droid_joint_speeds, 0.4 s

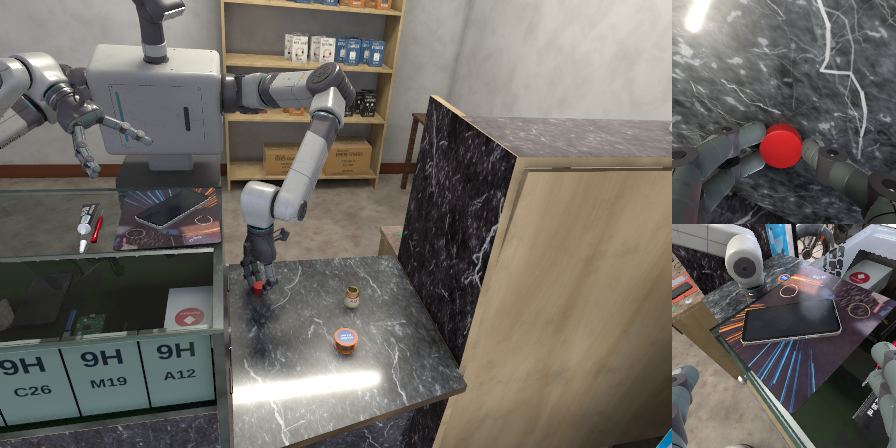R joints 70 42 -31 122 -101 79 -75, 510 -39 320, 42 68 -60, 79 -60 -13, 126, tips 0 -75 146, 12 74 147, -12 74 147. L joints -52 142 39 84 -63 59 60, 620 252 23, 0 0 -100, 87 50 0, 25, tips 0 21 145, 12 -21 146, -12 -21 146. Torso joints 168. Camera 1473 184 721, -82 24 -51, 22 97 9

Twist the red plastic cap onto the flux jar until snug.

[0.00, 0.00, 0.00, 0.00, 0.00, 0.00, 0.00, 0.00, 0.000, 0.000, 0.000, 0.000, 0.000, 0.000, 0.000, 0.000, 0.000, 0.29, -0.23, -0.15, 0.04, 0.01, -0.03, 0.50, 0.92, 0.000, 0.000, 0.000, 0.000, 0.000, 0.000, 0.000, 0.000, 0.000, 0.000]
